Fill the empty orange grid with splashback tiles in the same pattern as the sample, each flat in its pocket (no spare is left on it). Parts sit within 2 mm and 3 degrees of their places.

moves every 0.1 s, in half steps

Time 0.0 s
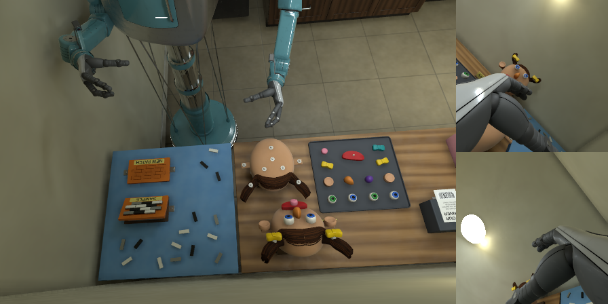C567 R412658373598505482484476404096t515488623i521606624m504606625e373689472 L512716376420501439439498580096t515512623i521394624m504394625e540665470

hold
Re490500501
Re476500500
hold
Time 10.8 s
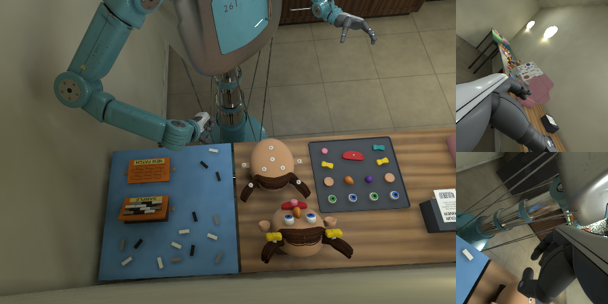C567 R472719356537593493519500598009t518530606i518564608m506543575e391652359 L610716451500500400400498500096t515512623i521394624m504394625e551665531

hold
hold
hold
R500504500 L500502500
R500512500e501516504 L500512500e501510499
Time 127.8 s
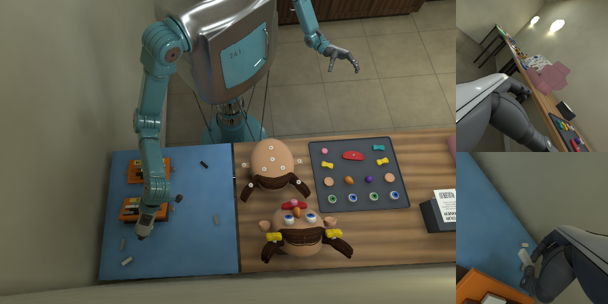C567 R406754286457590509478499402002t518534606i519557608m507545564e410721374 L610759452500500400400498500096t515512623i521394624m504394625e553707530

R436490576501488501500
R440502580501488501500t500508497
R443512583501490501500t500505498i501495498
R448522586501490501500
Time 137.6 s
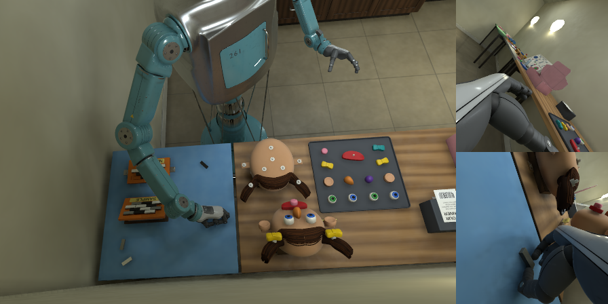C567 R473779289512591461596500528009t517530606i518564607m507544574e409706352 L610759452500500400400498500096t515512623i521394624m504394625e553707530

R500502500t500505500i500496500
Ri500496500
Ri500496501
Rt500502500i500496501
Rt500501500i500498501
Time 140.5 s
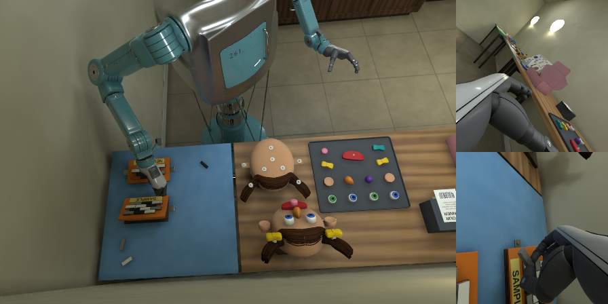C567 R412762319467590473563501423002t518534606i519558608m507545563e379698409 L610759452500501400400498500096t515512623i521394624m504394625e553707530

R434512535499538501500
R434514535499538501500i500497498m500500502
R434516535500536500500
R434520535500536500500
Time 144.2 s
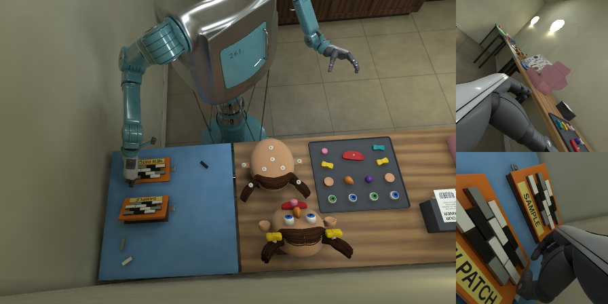C567 R382772337457590499508502400012t518527607i518564607m507545566e396709430 L610759451500500400400498500096t515512623i521394624m504394625e553707530

R477450534t499493500i499510500m500499507
R471440542t498488502i498514501
R469434546t497486508i498516509m499500504
R469434549t497488510i498513511
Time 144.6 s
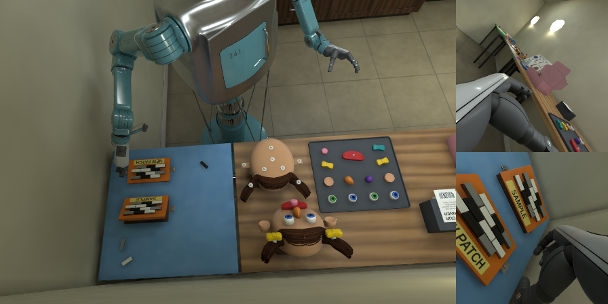C567 R376759346457590499508502400034t515514612i515582614m506544573e391698439 L610759452500500400400498500096t515512623i521394624m504394625e553707530

R467436553m500500502
R467440553t498496504i500502503m500500501e515450556
R466452552e540482553
R467464551t501499500e548498548
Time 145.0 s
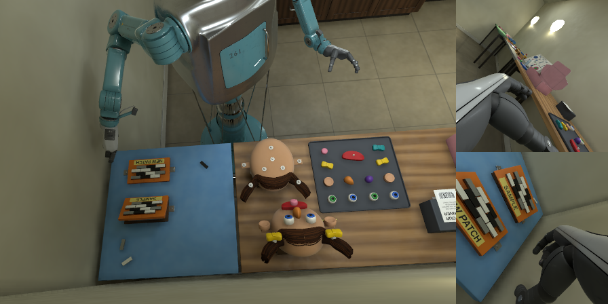C567 R369747357457590499508502400042t513508618i515586619m506544574e394688450 L610759452500500400400498500096t515512623i521394624m504394625e553707530

R474482542t502500500e539500535
R480496529e524500521
R489502515e511500509
hold
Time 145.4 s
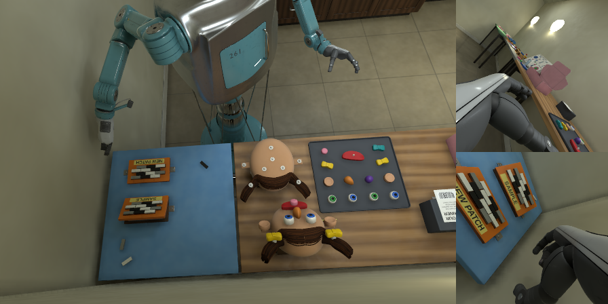C567 R366746362457590499508502400042t515508618i515586619m506544574e399687455 L610759452500501400400498500096t515512623i521394624m504394625e553707530

hold
hold
hold
hold
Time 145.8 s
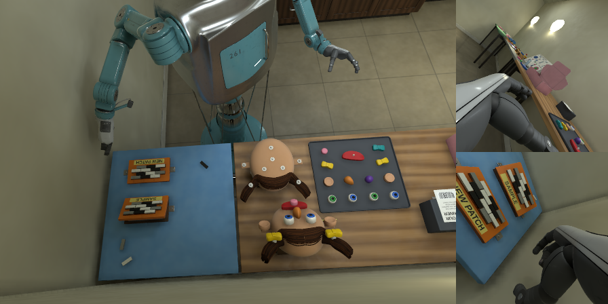C567 R366746362457590499508502400042t515508618i515586619m506544574e399687455 L610759452500501400400498500096t515512623i521394624m504394625e553707530

hold
hold
hold
hold
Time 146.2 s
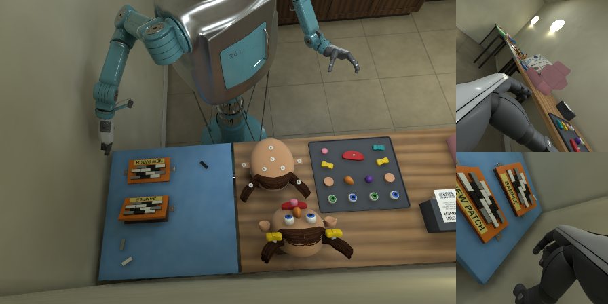C567 R366746362457590499508502400042t515508618i515586619m506544574e399687455 L610759452500501400400498500096t515512623i521394624m504394625e553707530

done
